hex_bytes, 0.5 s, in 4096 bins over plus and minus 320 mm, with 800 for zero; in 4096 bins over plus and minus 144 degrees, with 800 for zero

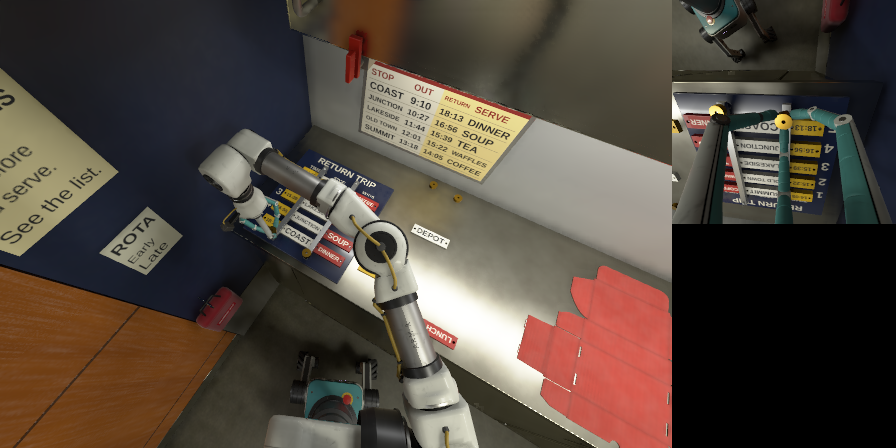R -196 751 357, 13 99 0, -48 7 88, 23, tips 0 -17 199, 15 8 199, -16 9 199. Base. Camera 819, 0 89 45, 100 0 0

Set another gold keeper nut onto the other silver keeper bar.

8108098557FA7FE801F49800800800800800800800800800800800800
